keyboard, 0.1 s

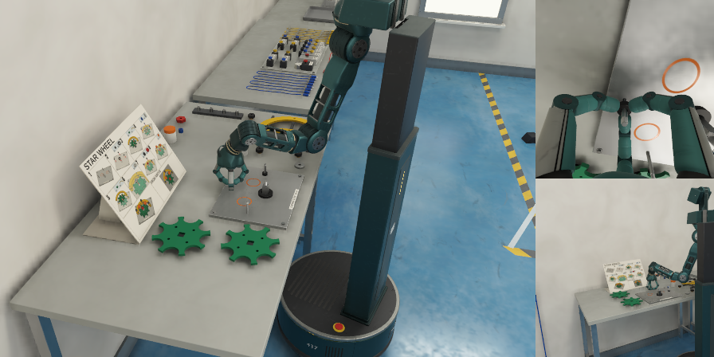R -106 1028 1477, 1 100 -1, 89 -1 -45, 15, tips 0 -17 135, 13 8 135, -13 7 135. Base. Camera 1053, 1 56 83, 100 -2 0

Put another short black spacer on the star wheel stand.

> f4 x14
